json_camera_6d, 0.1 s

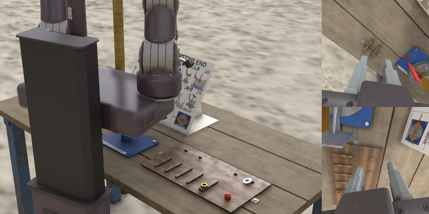R 36 -47 1856, 6 91 40, 43 -39 81, 45. L -359 -241 2040, 0 91 42, 97 10 -23, 30. Base. Camera 945, 0 -91 -42
{"right": {"position": [0.036, -0.047, 1.856], "rotation": [-0.899, -0.125, 0.419, 0.433, -0.386, 0.814], "gripper": 0.045}, "left": {"position": [-0.359, -0.241, 2.040], "rotation": [0.249, -0.409, 0.878, 0.968, 0.103, -0.227], "gripper": 0.030}, "base": [0.000, 0.000, 0.000]}

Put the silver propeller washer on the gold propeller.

{"right": {"position": [0.098, -0.022, 1.856], "rotation": [-0.941, -0.034, 0.336, 0.320, -0.405, 0.857], "gripper": 0.045}, "left": {"position": [-0.359, -0.241, 2.040], "rotation": [0.249, -0.409, 0.878, 0.968, 0.103, -0.227], "gripper": 0.030}, "base": [0.000, 0.000, 0.000]}
